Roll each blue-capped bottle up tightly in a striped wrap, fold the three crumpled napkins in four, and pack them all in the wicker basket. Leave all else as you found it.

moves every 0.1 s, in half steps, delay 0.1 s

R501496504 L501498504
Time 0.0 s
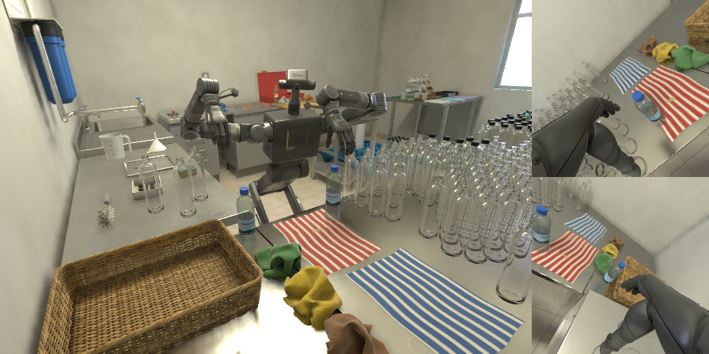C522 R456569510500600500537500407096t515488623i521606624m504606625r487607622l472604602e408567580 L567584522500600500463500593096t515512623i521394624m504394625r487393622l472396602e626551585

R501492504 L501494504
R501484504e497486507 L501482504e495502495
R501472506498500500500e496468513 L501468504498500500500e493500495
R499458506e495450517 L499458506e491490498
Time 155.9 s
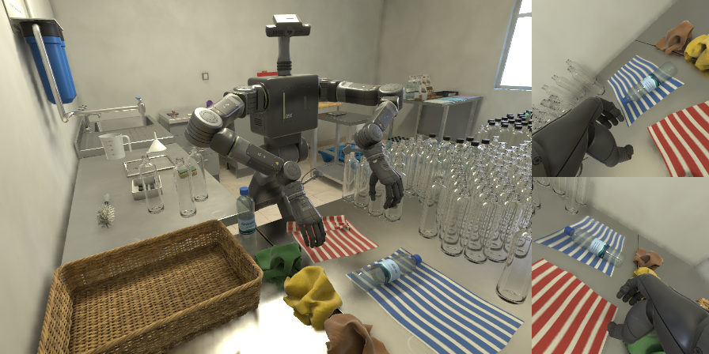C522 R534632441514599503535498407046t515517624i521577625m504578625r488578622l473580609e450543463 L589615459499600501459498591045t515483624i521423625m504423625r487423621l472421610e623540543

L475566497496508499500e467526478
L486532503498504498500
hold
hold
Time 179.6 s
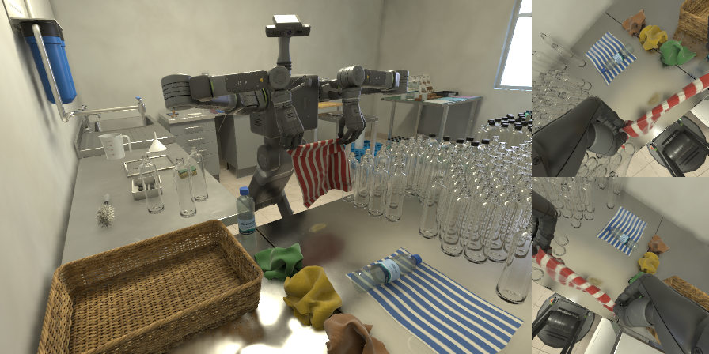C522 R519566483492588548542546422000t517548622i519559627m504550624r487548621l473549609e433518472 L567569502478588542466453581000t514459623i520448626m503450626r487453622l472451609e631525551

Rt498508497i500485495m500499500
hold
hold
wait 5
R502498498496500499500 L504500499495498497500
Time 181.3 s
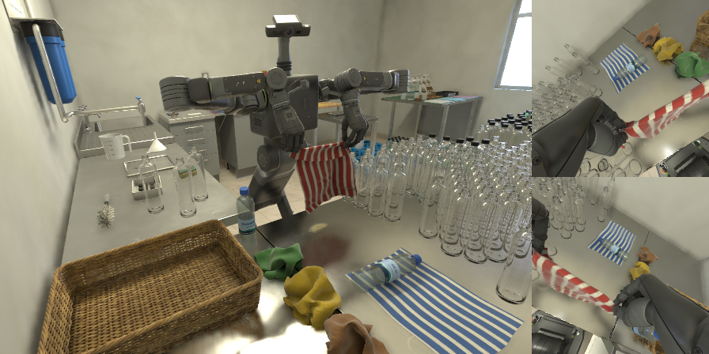C522 R521567478500595533543529415000t519547623i521559628m504549624r488547621l473549609e432519473 L570572498483596524457471585000t514459623i520448626m503450626r487453622l472451609e632524553

Rt500523488i498477491m500495497 L509500502498498498500
L507500503
hold
hold
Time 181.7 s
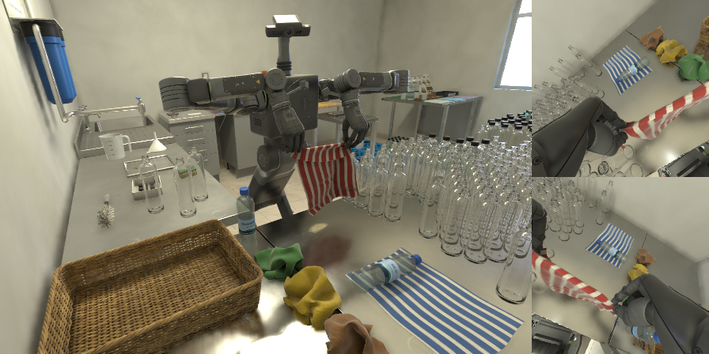C522 R521567477501595531543527414000t517551621i527557627m504546622r488547621l473549609e431520473 L571572497484596522456473586000t514459622i520448626m503450626r487453622l472451609e633524554

Rt502517491i492480492m501499500
Ri492481492
hold
Ri495479491
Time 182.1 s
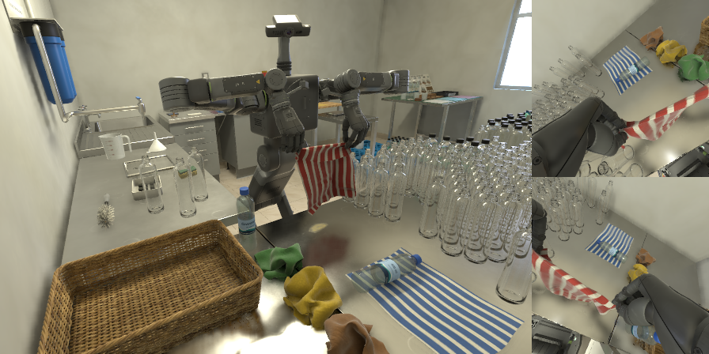C522 R521567477501595531543527414000t515555620i522558628m504547623r488547621l473549609e431520473 L571572497484596522456473586000t514459622i520448626m503450626r487453622l472451609e633524554

hold
hold
R502506498496500499500 L506506501498500498500
R504518491493502497500 L507516494495500497500
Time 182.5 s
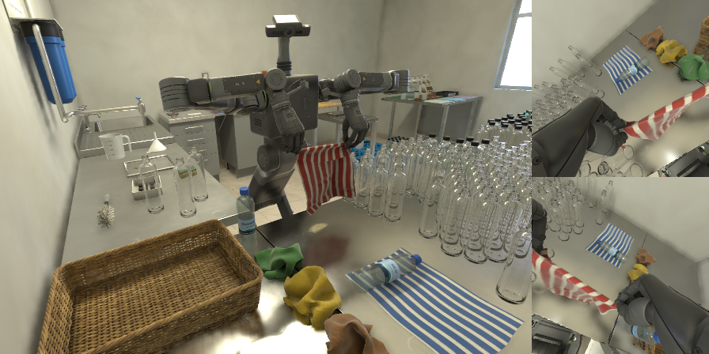C522 R521568477501595530543527414000t515555620i518562628m504547623r488547621l473549609e431520473 L571572497484596522456473586000t514459622i520448626m503450626r487453622l472451609e633524554

R507528486491502496500i502473490 L508524488491498496500
R509534482491502496500 L509528484491498496500
R510536480489502496500 L509530482491500494500
R512536479489502496500 L509532482489500494500e499510494
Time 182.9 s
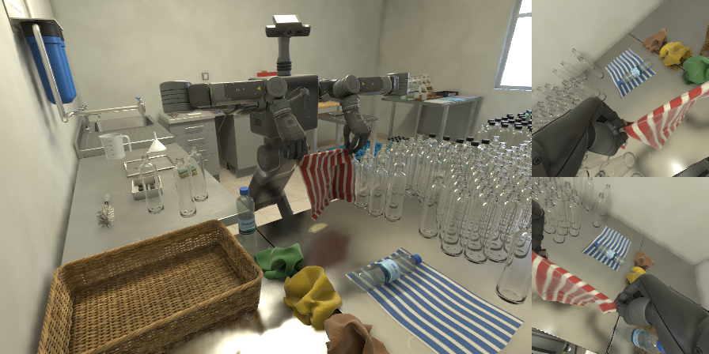C522 R523574473504597525543521412000t517554620i520562628m505546623r488547621l473549609e431522473 L572577494487598517455479587000t514459622i520448626m503450626r487453622l472451609e633527553

R512536479489502496500 L508532480489500494500
R512536477489502496500 L510532480491498496500
R512534477491502496500e503508495 L510532480491500496500
R511534475491502496500e505508495 L510530480491500496500
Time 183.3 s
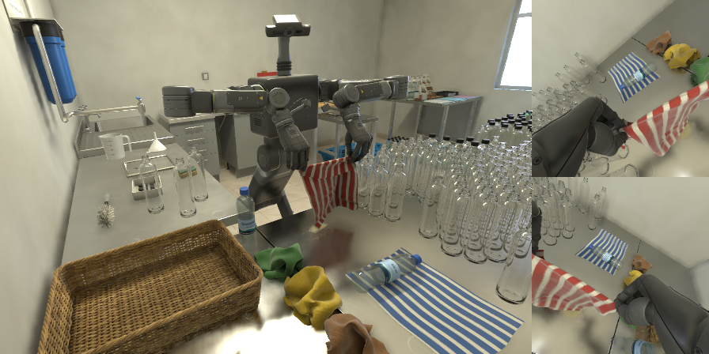C522 R525581468507598518542513410000t517554620i520562628m505546623r488547621l473549609e433525471 L574584489491599510454486588000t514459622i520448626m503450626r487453622l472451609e632529552

R513532473491502496500e509506494 L510530478491500496500
R513532475491502496500e507512493 L512528477491500496500
R513532475491500496500e511514494 L512532477493500495500
R513530473491500498500 L513528475493500495500
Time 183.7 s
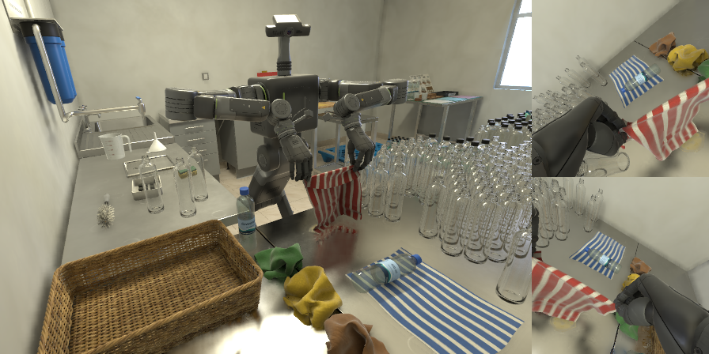C522 R528588462510599512541507409000t517554620i521561628m505546623r488547621l473549609e434526470 L576590484494600505454493588000t514459622i520448626m503450626r487453622l472451609e631533551

R511532473493502497500 L511532475493500495500
R512528471493502495500 L511526475491500496500
R513530473493502497500 L513528475493500497500
R512528471493502497500 L513530473493500497500
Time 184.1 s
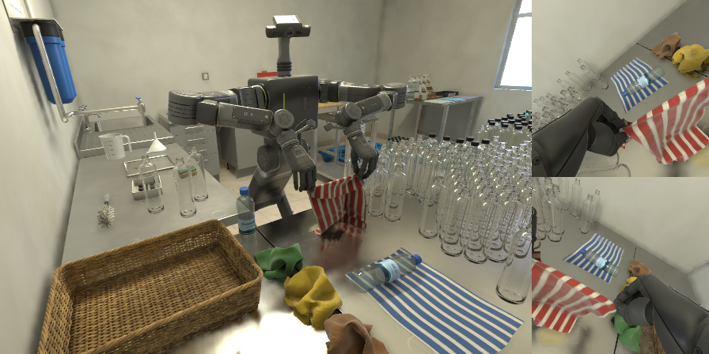C522 R530595456512599508541502409000t517554620i521561628m505546623r488547621l473549609e437529468 L578597478497600500454498589000t514459622i520448626m503450626r487453622l472451609e630537550

R512528471493502497500 L513530473493500497500
R512526471493500497500t501513493i499475491 L513528473493502495500e490514492
R512526471493500497500t501515491i499474490 L513528473e490512492
R514524471 L512526471495500497500e490512492
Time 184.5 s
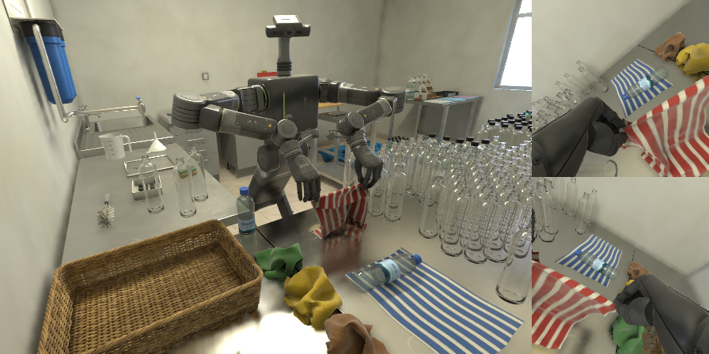C522 R533601450514599504541498409000t517554620i523561628m505546622r488547621l473549609e440531467 L581603472499600497454503589000t514459622i520448626m503450626r487453622l472451609e629541549

R511524473496502499500 L513524473495500497500e490516492
R510516478 L512518479e493512493
R506508489 L506510491e495506495
R504500497498500498500t502514493i502477491
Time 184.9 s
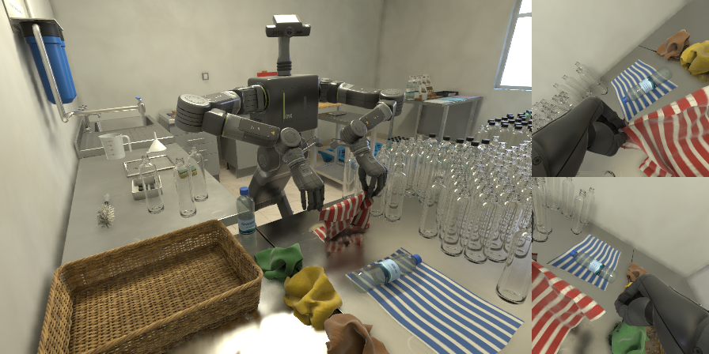C522 R535606444514599501540495408000t516553620i518560628m505545622r488547621l473549609e443533465 L583608466501600495455505589000t514459622i520448626m503450626r487453622l472451609e627544547

R501496504t502516492i502475491
hold
Rt502516491i496478491r500504500l500504500
Rt502513493i503477492m500501500
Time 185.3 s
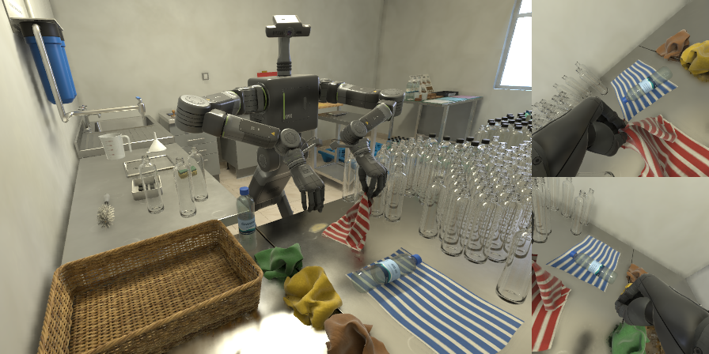C522 R535606444515599500540494408000t516553621i516560628m505544622r488547621l473549609e443533465 L583608466501600495455505589000t514459622i520448626m503450626r487453622l472451609e626544547

hold
Rt501509496i496483494m500501501
Rt499501499i497487496m499503502
Rt498492502i498492498m499505503
hold
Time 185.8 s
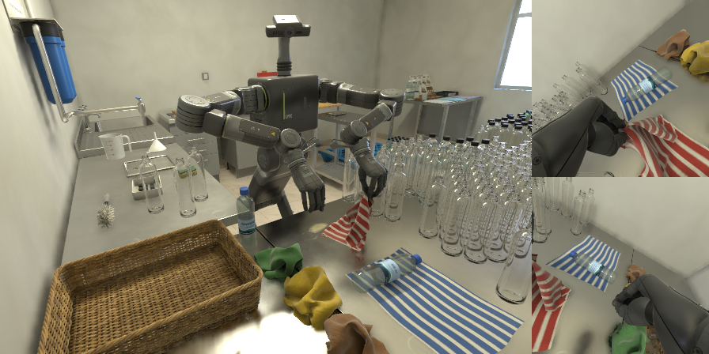C522 R535606444515599500540494408000t516553621i523558628m505545622r488551621l473553609e443533465 L583608466501600495455505589000t514459622i520448626m503450626r487453622l472451609e626544547

Rt498494501i499493498
Rt498497500i500495499
R498494502502500498500t498496500i500499499m500505502r500501500l499501500 L498486502
R496490501503502493500t498494501i500499499m500506502r500502500l500502500 L497470505
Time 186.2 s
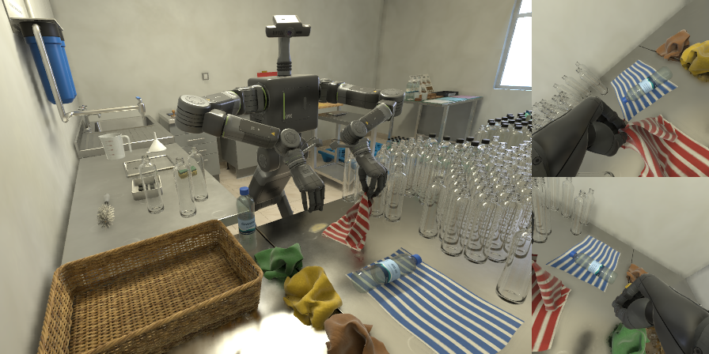C522 R535606444515599500540494408000t516547621i523555627m504546623r488551621l473553609e443533465 L583608466501600495455505589000t514459622i520448626m503450626r487453622l472451609e626544547

R494486501504502489500t498486502i500505500m499511502r499508500l500506500 L493454507500502500500
R492484502505502487500t498488502i500503500m499508502r500504500l500504500 L491446508
R492484502505502487500t499488501i499507500m500509501r500508500l500506500 L489438508502502500500
R493482504505502487500t500496501i499503500m500504501r500503500 L489436508502502500500e497460495
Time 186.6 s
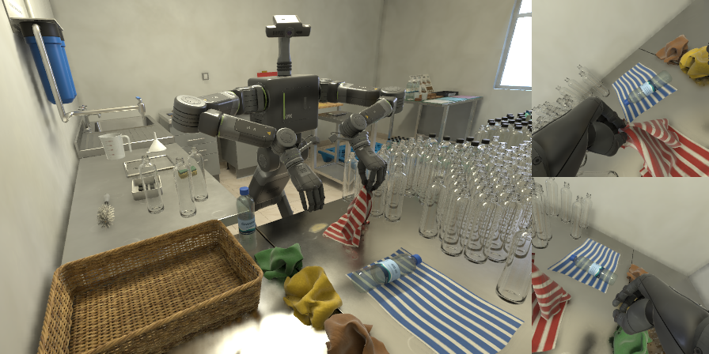C522 R534604444521598503538495408005t514537623i523558627m504555625r487557621l473557609e439533467 L582601467501600495455505589000t514459622i520448626m503450626r487453622l472451609e627540547

R495484503507502484500t500493501i499506499m500508500r500508500l500509500 L489436508502504500500
R495484503507502484500t500498501i499502499m500503500r500503500l500504500 L489438508
R495486505507502484500t500494501i500506500m500507500r500507500l500508500 L491436508502502500500
R495484507507502484500t501498500i500503500m500503500r500502500l500502500 L491436506502502500500
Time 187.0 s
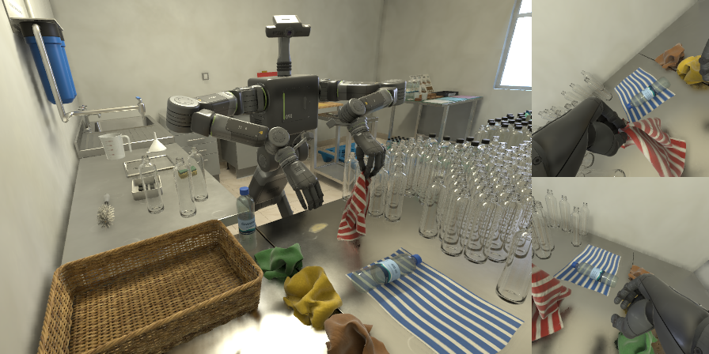C522 R533601444531595507537495407018t514530624i522564626m504563625r488563621l473565609e434534470 L580588468501600496457504590000t514459622i520448626m503450626r487453622l472451609e627533547

R495486507507502482500t501494501i500505500m500506500r500506500l500506500 L491438506502504500500
R495486505507502482500t501498500i499502499m500503500r500503501l500501500 L491436506502504500500e496460501
R495488505507500482500t500495500i499504499m500505500r500505500l500505500 L493436506502504500500
R497486507507500482500t500499500i500501500m500502500r500501500l500501500 L493436506502504502500
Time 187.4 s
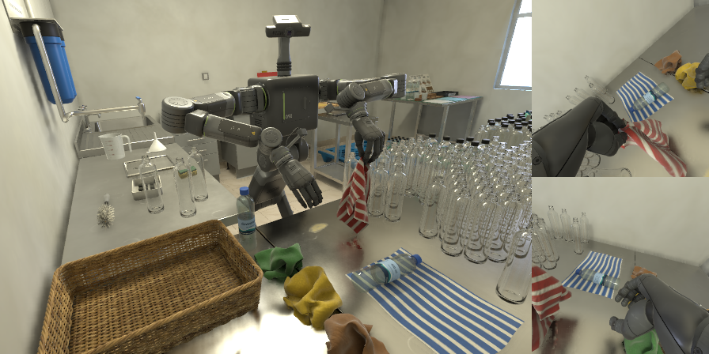C522 R533598445542590511535495406028t515525624i521569626m504568625r488569621l473570609e428535473 L578576469501600497459503591000t514459622i520448626m503450626r487453622l472451609e627526547

R495488507507500482500t500495500i500505500m500505500r500505500l500506500 L493438507
R496486509506500480500t500499500i500502500m500502500r500502500l499502500 L493434506502504502500
R496488509507500482500t500494500i500506500m500506500r500506500l499507500 L495442505
R495490507505498485500t500489500i500510500m500510500r500510500l500510500 L495450505502504502500
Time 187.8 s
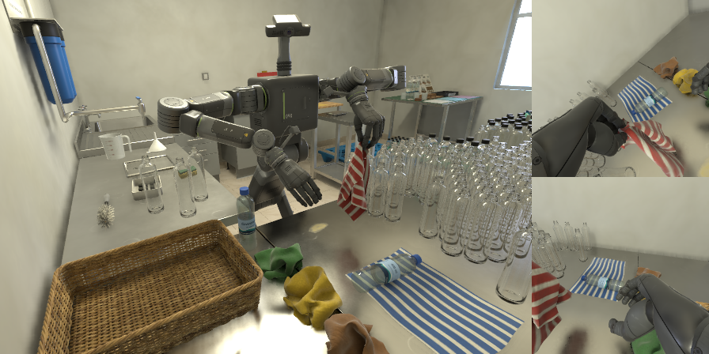C522 R532596446553583515534495406036t515522624i521573625m504573625r488573622l473575610e424535477 L576564469500600499461501592000t514459622i520448626m503450626r487453622l472451609e626520547

R497492505504498491500 L497468505
Rr500506500 L501484504
Ri500502500
Rl500501500
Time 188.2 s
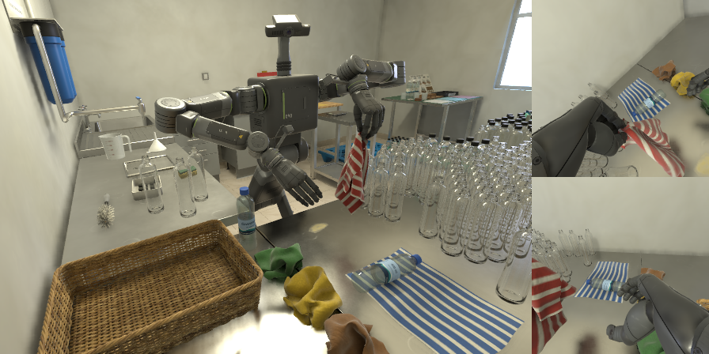C522 R532594446559579518535496406056t515512624i521582625m503583625r488583622l473585610e422536479 L575557470500600500463500593000t514459622i520448626m503450626r487453622l472451609e625516547

hold
hold
R501498504
hold
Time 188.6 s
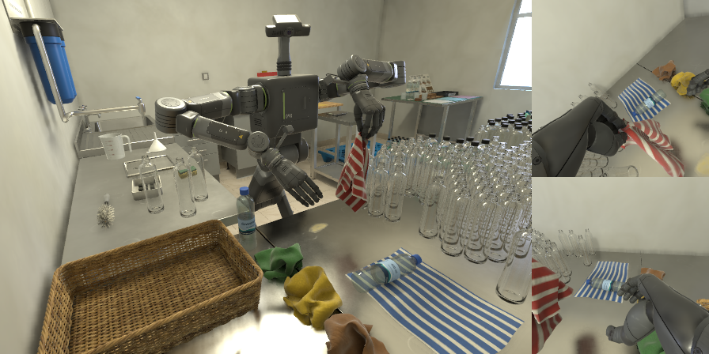C522 R532594446559579518535496406057t515511624i521583625m503583625r488583622l473586610e422536479 L576557470500600500463500593000t514459622i520448626m503450626r487453622l472451609e625516547

hold
hold
hold
hold
